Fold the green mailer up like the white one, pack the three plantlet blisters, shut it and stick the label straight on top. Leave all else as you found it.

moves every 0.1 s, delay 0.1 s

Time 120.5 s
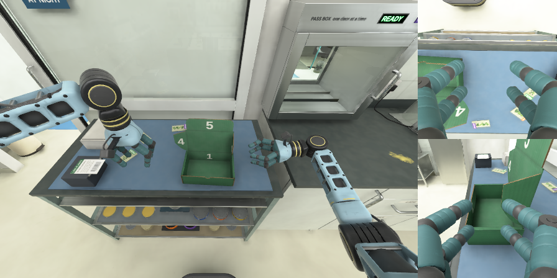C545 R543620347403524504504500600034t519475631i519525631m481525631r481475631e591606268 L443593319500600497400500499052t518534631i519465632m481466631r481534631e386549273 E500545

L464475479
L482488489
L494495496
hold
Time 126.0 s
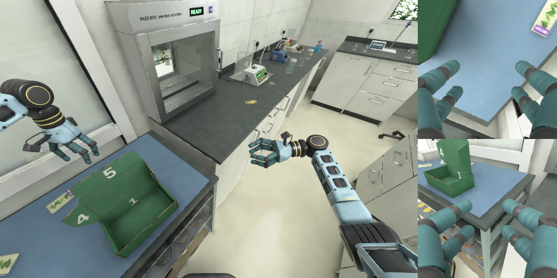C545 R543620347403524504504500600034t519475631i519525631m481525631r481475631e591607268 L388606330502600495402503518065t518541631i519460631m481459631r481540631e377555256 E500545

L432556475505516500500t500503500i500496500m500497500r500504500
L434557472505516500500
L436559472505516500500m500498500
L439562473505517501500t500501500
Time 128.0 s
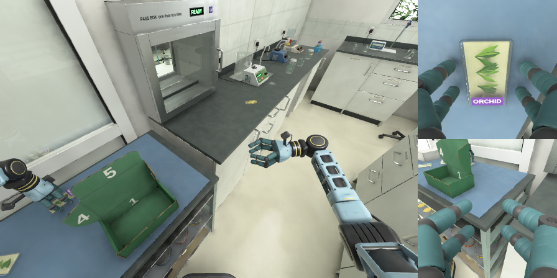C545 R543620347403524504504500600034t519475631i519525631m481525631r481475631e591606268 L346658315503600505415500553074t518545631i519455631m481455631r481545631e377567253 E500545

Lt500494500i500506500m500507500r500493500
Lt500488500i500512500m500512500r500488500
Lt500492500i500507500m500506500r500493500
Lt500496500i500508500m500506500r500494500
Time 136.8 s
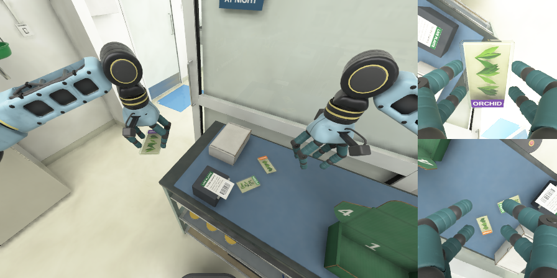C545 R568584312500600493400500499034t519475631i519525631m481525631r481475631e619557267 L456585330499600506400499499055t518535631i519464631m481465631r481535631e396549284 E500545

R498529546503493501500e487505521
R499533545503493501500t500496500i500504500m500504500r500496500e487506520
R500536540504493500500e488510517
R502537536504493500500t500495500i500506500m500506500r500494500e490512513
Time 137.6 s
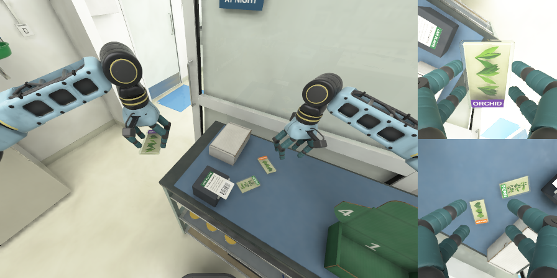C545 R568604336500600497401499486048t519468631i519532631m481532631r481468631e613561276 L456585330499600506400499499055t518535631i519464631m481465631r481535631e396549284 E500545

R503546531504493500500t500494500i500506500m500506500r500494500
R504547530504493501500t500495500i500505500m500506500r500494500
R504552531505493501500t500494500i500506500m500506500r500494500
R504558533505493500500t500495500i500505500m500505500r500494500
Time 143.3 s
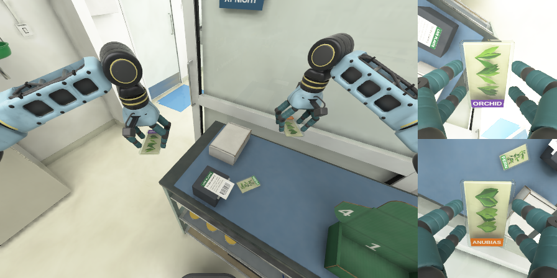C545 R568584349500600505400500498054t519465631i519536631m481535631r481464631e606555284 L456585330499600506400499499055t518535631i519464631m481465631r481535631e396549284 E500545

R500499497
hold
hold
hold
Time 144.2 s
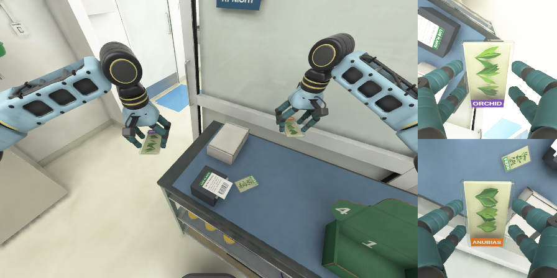C545 R568584348501600505400501498054t519465631i519536631m481535631r481464631e608555283 L457585330500600505400500499055t518535631i519464631m481465631r481535631e398549283 E500545

B485462442
B482456432
B480452426
B478450422
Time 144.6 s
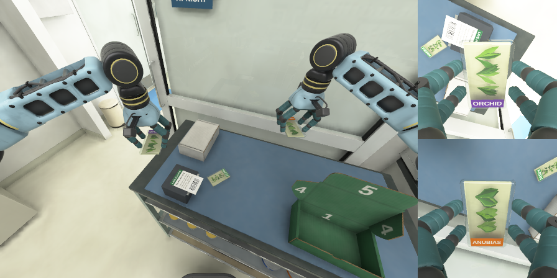C545 R568584348500600505400500498054t519465631i519536631m481535631r481464631e607555283 L457585330499600505400499499055t518535631i519464631m481465631r481535631e397549283 E500545

B478450421
B478450422
B480453426
B482457433
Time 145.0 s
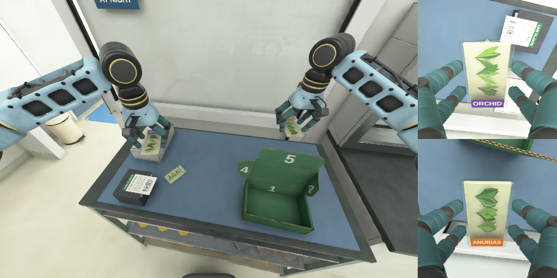C545 R568584348500600505400500498054t519465631i519536631m481535631r481464631e606555283 L456585330499600505400499499055t518535631i519464631m481465631r481535631e396549283 E500545

R497499499 B485463443
B488471455
B492480469
B496489483
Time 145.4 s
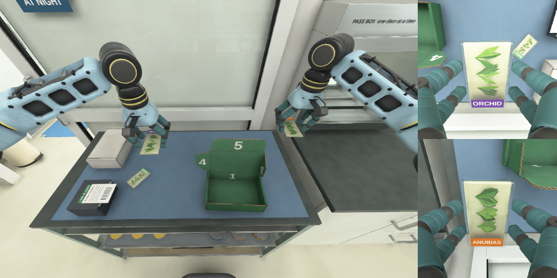C545 R567585348499600505400499498054t519465631i519536631m481535631r481464631e604555284 L456585330499600506400499499055t518535631i519464631m481465631r481535631e394549284 E500545

hold
hold
hold
hold
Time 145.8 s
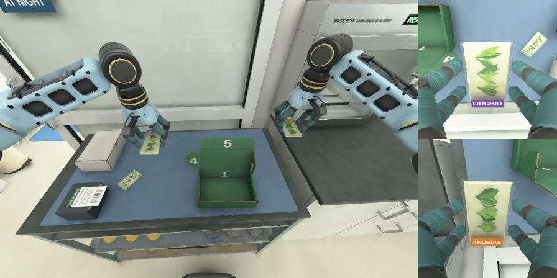C545 R567584348500600505400500498054t519465631i519536631m481535631r481464631e605555284 L456585330499600505400499499055t518535631i519464631m481465631r481535631e396549284 E500545

hold
L520506490
L537515483
L550528478
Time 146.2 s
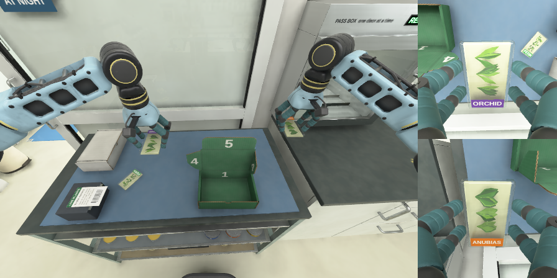C545 R568584348500600505400500498054t519465631i519536631m481535631r481464631e606555284 L457585330499600506400499499055t518535631i519464631m481465631r481535631e396549284 E500545

L554537476
L555543478
L556545480e535517521
L557545485e542516520
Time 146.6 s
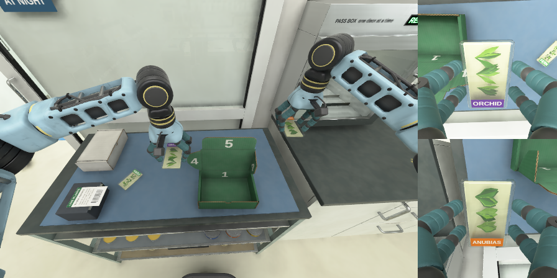C545 R568584348500600505400500498054t519465631i519536631m481535631r481464631e606555284 L474596323499600506400499499055t518535631i519464631m481465631r481535631e405553290 E500545

L558545490e547517520
L559545496e551518518
L560545501
L558546507
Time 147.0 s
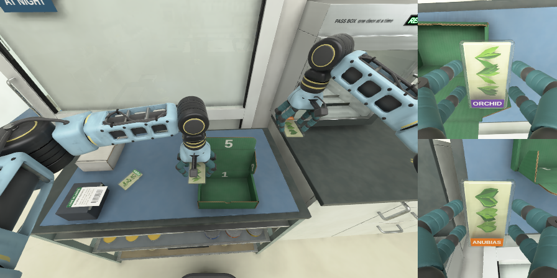C545 R568584348500600505400500498054t519465631i519536631m481535631r481464631e606555284 L492610320499600505400499499055t518535631i519464631m481465631r481535631e419558297 E500545

L556548510
L550552512
L543553512
L528540508
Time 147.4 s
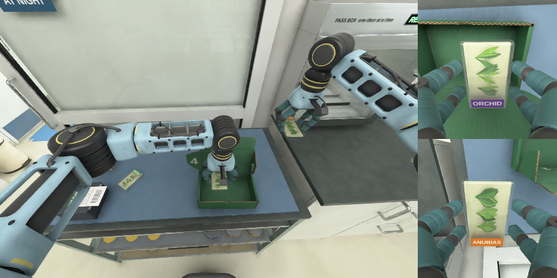C545 R568584348500600505400500498054t519465631i519536631m481535631r481464631e605554284 L510625323498600505400499499055t518535631i519464631m481465631r481535631e437565300 E500545

L515523505
hold
hold
hold
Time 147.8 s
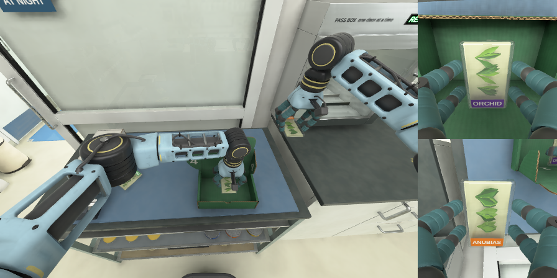C545 R567584348500600505400500498054t519465631i519536631m481535631r481464631e605554284 L518636325499600505400499499055t518535631i519464631m481465631r481535631e446570299 E500545

hold
L499499499
L499502499
L498517499500500499500
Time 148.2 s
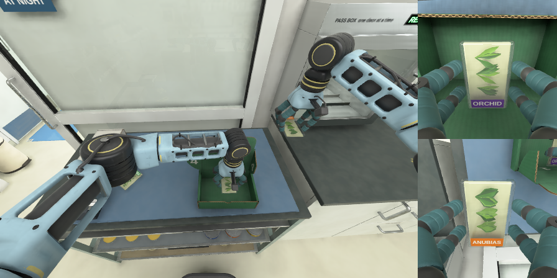C545 R568584348500600505400500498054t519465631i519536631m481535631r481464631e605554284 L518636326499600506400499499055t518535631i519464631m481465631r481535631e446570299 E500545

L497535499
L497549498e507521494
L497553498500499499500
L497544498
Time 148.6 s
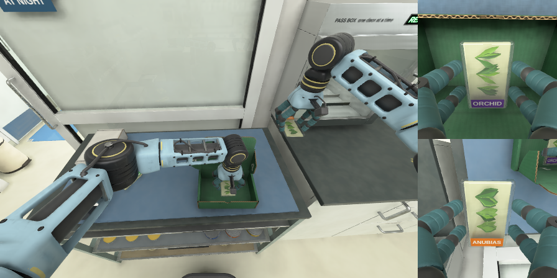C545 R568584348500600505400500498054t519465631i519536631m481535631r481464631e605555284 L518644326500600505400500499055t518535631i519464631m481465631r481535631e446574298 E500545

L498532498
L498518499
L499508499500500500500t500498500i500504499m500505500r500495500
Lt500499500i500502500m500502500r500498500
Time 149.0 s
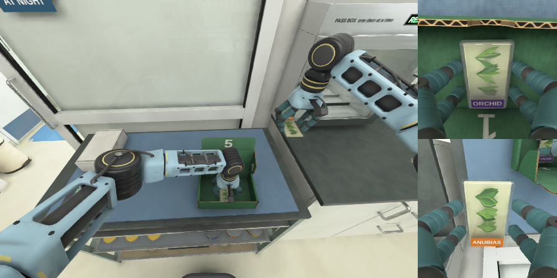C545 R567584348500600505400500498054t519465631i519536631m481535631r481464631e605555284 L517657326500600505400500498055t518535631i519464631m481465631r481535631e448580296 E500545

Lt500501500i500499500m500499500r500501500
Lt500503500i500497500m500497500r500503500
Lt500506500i500495500m500495500r500505500
Lt500509500i500491500m500492500r500508500
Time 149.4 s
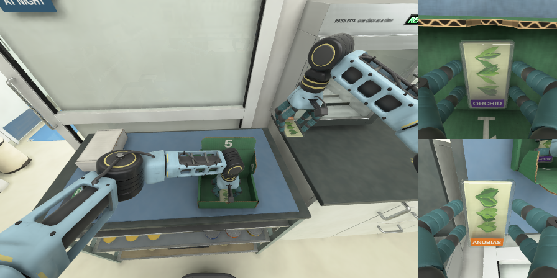C545 R568584348500600505400500498054t519465631i519536631m481535631r481464631e605555284 L517657326500600505400500498057t518536631i519463631m481464631r481537631e449580296 E500545

Lt500510500r500506500
Lt500508500m500496500
Li500498500
Li500501500
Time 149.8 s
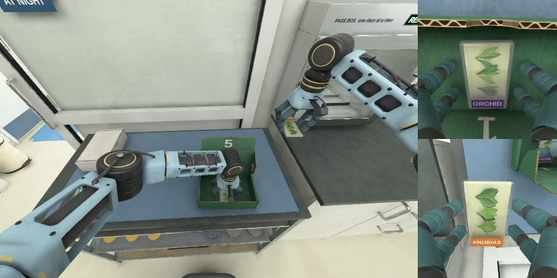C545 R567584348500600505400500498054t519465631i519536631m481535631r481464631e605555284 L517657326500600505400500498075t518546631i519455631m481457631r481543631e449580296 E500545

Lt500499500i500501500
Lt500496500i500506500m500505500r500495500
Lt500494500i500508500m500507500r500492500
Lt500494500
Lt500495500i500503500m500502500r500498500
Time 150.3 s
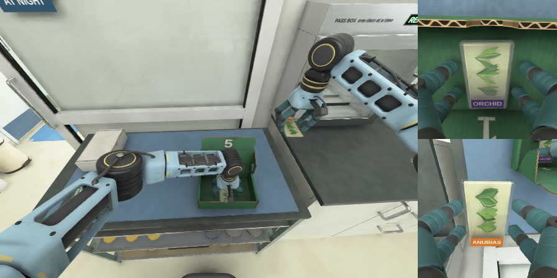C545 R568584348500600505400500498054t519465631i519536631m481535631r481464631e605555284 L517657326500600505400500498068t518544631i519460631m481461631r481539631e449580296 E500545

Lt500498500i500499500m500499500r500502500
Lm500497500r500503500
Lt500501500i500498500m500497500r500503500
Li500497500m500497500r500503500
L498500499
Lt500502500m500498500r500502500
L497500499i500498500
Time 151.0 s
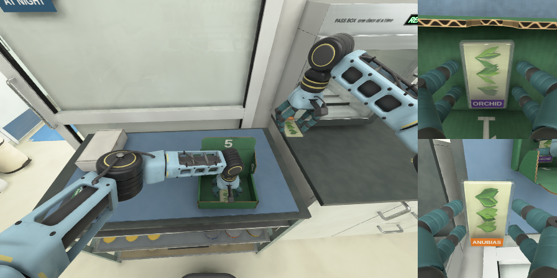C545 R568584348500600505400500498054t519465631i519536631m481535631r481464631e605555284 L517657326500600505400500498066t518541631i519459631m481459631r481541631e449580296 E500545

hold
Lm500499500r500501500
hold
hold
L499480499
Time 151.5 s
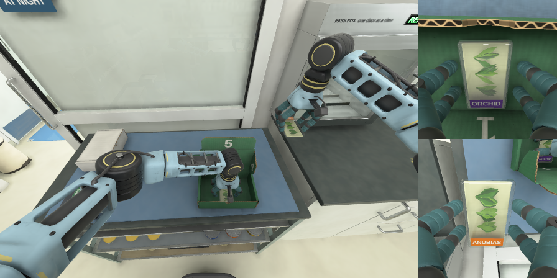C545 R567584348500600505400500498054t519465631i519536631m481535631r481464631e605555284 L517657326500600505400500498069t518542631i519458631m481458631r481542631e448580296 E500545

L499461499
L499443499t500501500i500498500m500498500r500502500
L495440497500501500500e487471509
L473450493500506500500e468473508
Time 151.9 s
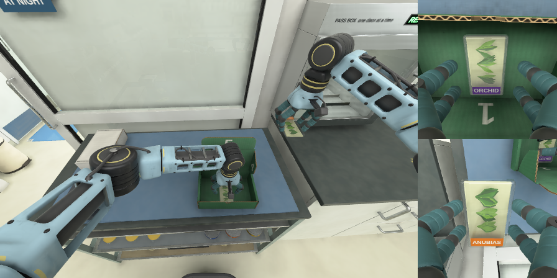C545 R567584348500600505400500498054t519465631i519536631m481535631r481464631e605555284 L517648326500600505400500498070t518543631i519457631m481457631r481543631e446576298 E500545

L448464489500512500500
L425480488500516501500
L413490490500518501500t500501500
L410497495499517501500
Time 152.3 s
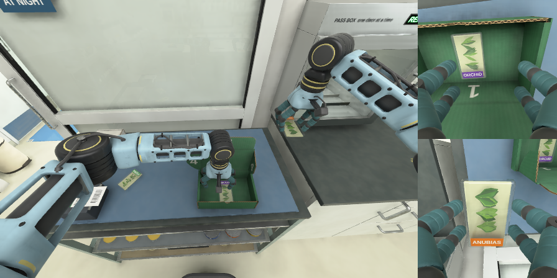C545 R567584348500600505400500498054t519465631i519536631m481535631r481464631e605555284 L504635324501600506400501508072t518544631i519456631m481456631r481544631e431569299 E500545

L410500500499515501500e425492471
L411502505499513501500e431490466
L411503509499512501500m500499500r500501500e439490463
L411504513500512501500e445490460
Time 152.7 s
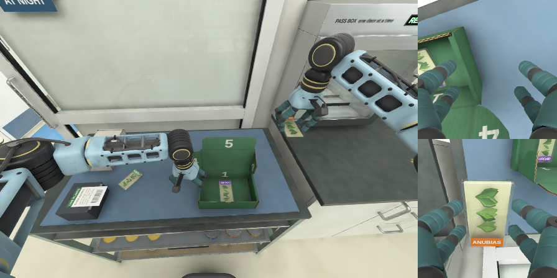C545 R568584348500600505400500498054t519465631i519536631m481535631r481464631e606555284 L477634323502600506403500525072t518544631i519456631m481456631r481544631e407566291 E500545

L411505516500511501500
L412506519500511501500
L414507521500511501500i500499500
L415509523500511501500
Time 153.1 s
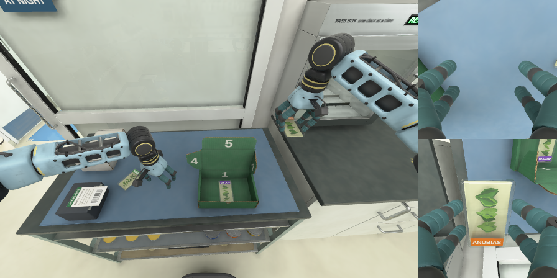C545 R568584348500600505400500498054t519465631i519536631m481535631r481464631e606555284 L449636328503600505407501537072t518544631i519456631m481455631r481544631e390563278 E500545

L416512524500512501500
L418520523500511501500
L424525521501510501500
L445522514e499504498
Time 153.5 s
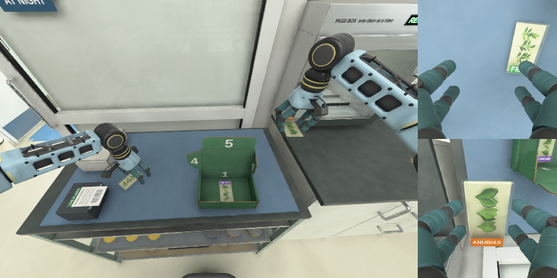C545 R568584348500600505400500498054t519465631i519536631m481535631r481464631e606555284 L423640335503600504413501549073t518544631i519455631m481455631r481545631e384564269 E500545

L469513507501504501500
L489505502
hold
hold
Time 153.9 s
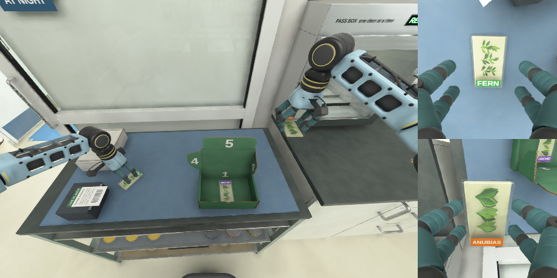C545 R568584348500600505400500498054t519465631i519536631m481535631r481464631e606555284 L409645339503600504416500554073t518544631i519455631m481455631r481545631e383564268 E500545

hold
L501510501
L502520502
L502527502
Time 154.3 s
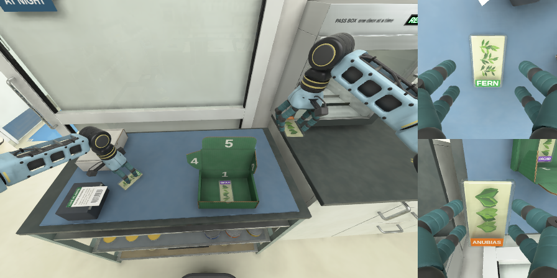C545 R568584348500600505400500498054t519465631i519536631m481535631r481464631e606555284 L409646339503600504416500554073t518544631i519455631m481455631r481545631e383565268 E500545

L502527502
L502524501
L501521499
L500514499
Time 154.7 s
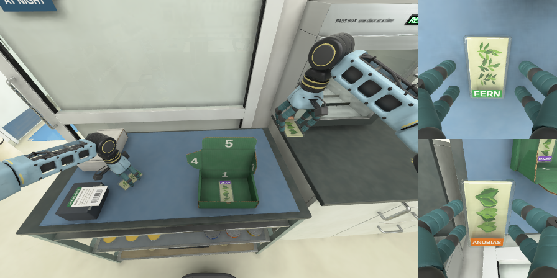C545 R568584348500600505400500498054t519465631i519536631m481535631r481464631e606555284 L409654340503600504416500554073t518544631i519455631m481455631r481545631e386568271 E500545

hold
L500502499
Lt500493500i500506500m500506500r500494500
Lt500498500i500503500m500502500r500498500
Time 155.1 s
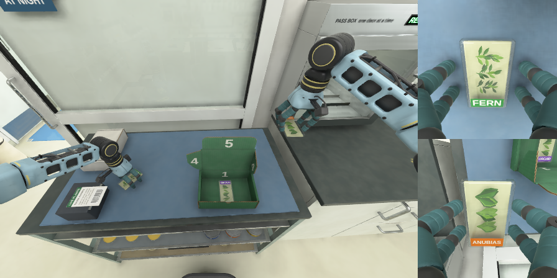C545 R568584348500600505400500498054t519465631i519536631m481535631r481464631e606555284 L409658340503600504416500554073t518544631i519455631m481455631r481545631e387570272 E500545

Lt500494500i500509500m500508500r500492500
Lt500495500i500509500m500508500r500492500
Lt500494500i500509500
Lt500494500i500509500m500507500r500493500
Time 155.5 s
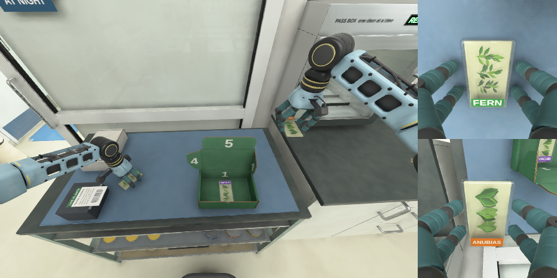C545 R568584348500600505400500498054t519465631i519536631m481535631r481464631e606555284 L409658340503600504416500554063t518539631i519460631m481462631r481538631e387570272 E500545

Lt500494500i500509500m500506500r500494500
Lm500507499r500493499
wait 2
L500484499i500507499
L503468498
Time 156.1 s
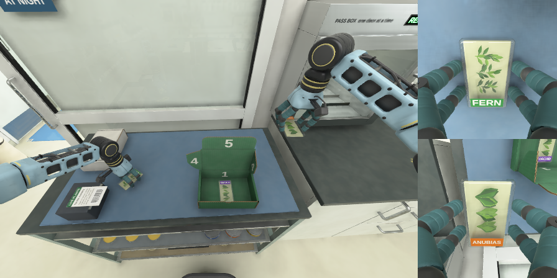C545 R568584348500600505400500498054t519465631i519536631m481535631r481464631e606555284 L409658340503600504416500554055t518535631i519464631m481464631r481535631e387570272 E500545

L520455492501496500500
L539454483500491500500e494482496
L557459475500488500500
L567467470500487500500
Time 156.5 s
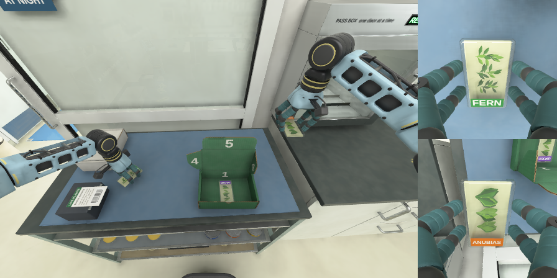C545 R568584348500600505400500498054t519465631i519536631m481535631r481464631e606555284 L414647339502600505414500551054t518535631i519465631m481465631r481535631e384565269 E500545

L572474468499488500500
L574479469499488499500
L576482471499489499500
L577484474499489499500e527500532
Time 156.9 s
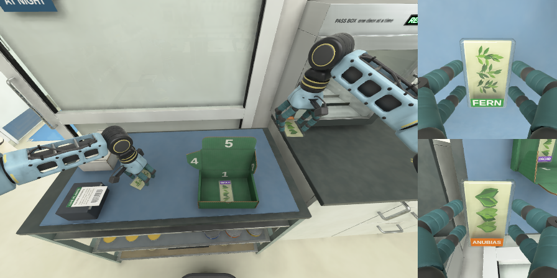C545 R568584348500600505400500498054t519465631i519536631m481535631r481464631e606555284 L435638330501600505408499539054t518535631i519465631m481465631r481535631e385563272 E500545

L579486477500490499500e535502537
L580487481500490499500e542501540
L581488485500490499500e550502541
L581489489500489499500
